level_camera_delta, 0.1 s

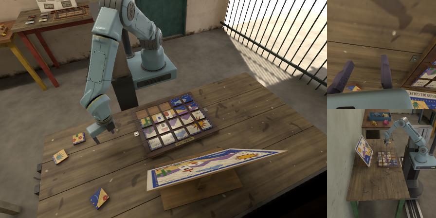R -259 603 409, -1 100 1, 73 0 69, 62. Base. Camera 656, -3 75 66, 100 4 0

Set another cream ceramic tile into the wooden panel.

R499500500500500500500 B460500500
